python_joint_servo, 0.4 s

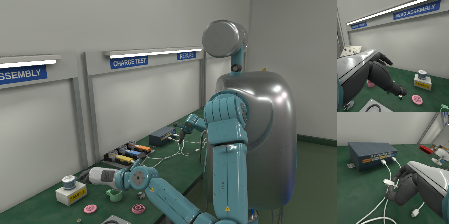R joints -2 22 16 106 -6 -72 76, 418 -504 47, 34 5 -94, 23 -97 3, 4, tips 18 33 106, 19 60 108, 7 45 64. L joints -12 31 1 132 3 -40 74, 469 277 207, 65 -44 -62, -74 -55 -39, 57, tips 15 3 125, 15 -96 125, 7 -44 74. Torso joints 362. Base. Camera -34 907 656, 34 -90 -26, -94 -34 -2
right.servo_j([-0.043, 0.382, 0.288, 1.844, -0.108, -1.258, 1.319])
right.gripper.move(0.004)
right.move_thumb(0.018, 0.033, 0.106)
right.move_index(0.019, 0.060, 0.108)
right.move_middle(0.007, 0.045, 0.064)
left.servo_j([-0.205, 0.542, 0.022, 2.298, 0.048, -0.693, 1.285])
left.gripper.move(0.057)
left.move_thumb(0.015, 0.003, 0.125)
left.move_index(0.015, -0.096, 0.125)
left.move_middle(0.007, -0.044, 0.074)
torso.move(0.362)
base.move(0.000, 0.000, 0.000)

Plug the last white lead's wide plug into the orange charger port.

right.servo_j([0.196, 0.264, 0.227, 1.622, -0.399, -1.372, 1.535])
right.gripper.move(0.000)
right.move_thumb(0.018, 0.035, 0.105)
right.move_index(0.019, 0.056, 0.106)
left.move_middle(0.007, -0.044, 0.075)
